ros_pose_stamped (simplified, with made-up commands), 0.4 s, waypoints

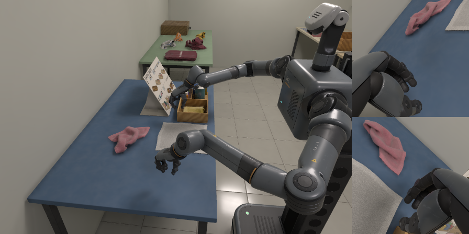R 616 -292 129, -3 1 -100, 100 6 -3, 26, tips 16 26 124, 25 68 124, 6 68 124, -13 40 67. L 605 215 116, -2 0 -100, -89 45 2, 25, tips 17 -26 124, 25 -67 125, 6 -68 125, -13 -40 67. Base. Camera 500 901 789, 9 -85 -52, -99 -11 -1
right_pose: {position: {x: 0.6159, y: -0.2923, z: 0.1286}, orientation: {x: -0.687, y: -0.727, z: 0.007, w: 0.013}}
right_gripper: {position: 0.0255}
right_thumb: {thumb_x: 0.0164, thumb_y: 0.0257, thumb_z: 0.1235}
right_index: {index_x: 0.0254, index_y: 0.0678, index_z: 0.1243}
right_middle: {middle_x: 0.0056, middle_y: 0.0677, middle_z: 0.1242}
right_ring: {ring_x: -0.0131, ring_y: 0.0400, ring_z: 0.0668}
left_pose: {position: {x: 0.6054, y: 0.2145, z: 0.1156}, orientation: {x: 0.525, y: -0.851, z: -0.006, w: 0.010}}
left_gripper: {position: 0.0250}
left_thumb: {thumb_x: 0.0169, thumb_y: -0.0260, thumb_z: 0.1235}
left_index: {index_x: 0.0254, index_y: -0.0675, index_z: 0.1249}
left_middle: {middle_x: 0.0056, middle_y: -0.0676, middle_z: 0.1249}
left_ring: {ring_x: -0.0131, ring_y: -0.0404, ring_z: 0.0665}
base: {forward: 0.0000, left: 0.0000, turn_left: 0.000}

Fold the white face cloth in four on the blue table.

right_pose: {position: {x: 0.6750, y: -0.2644, z: 0.0838}, orientation: {x: -0.681, y: -0.732, z: 0.013, w: 0.019}}
right_thumb: {thumb_x: 0.0165, thumb_y: 0.0257, thumb_z: 0.1235}
right_index: {index_x: 0.0252, index_y: 0.0679, index_z: 0.1243}
right_middle: {middle_x: 0.0056, middle_y: 0.0678, middle_z: 0.1241}
right_ring: {ring_x: -0.0132, ring_y: 0.0399, ring_z: 0.0668}
left_pose: {position: {x: 0.6667, y: 0.0634, z: 0.0914}, orientation: {x: 0.642, y: -0.766, z: -0.013, w: 0.018}}
left_gripper: {position: 0.0252}
left_thumb: {thumb_x: 0.0170, thumb_y: -0.0257, thumb_z: 0.1236}
left_index: {index_x: 0.0254, index_y: -0.0674, index_z: 0.1249}
left_ring: {ring_x: -0.0131, ring_y: -0.0404, ring_z: 0.0666}
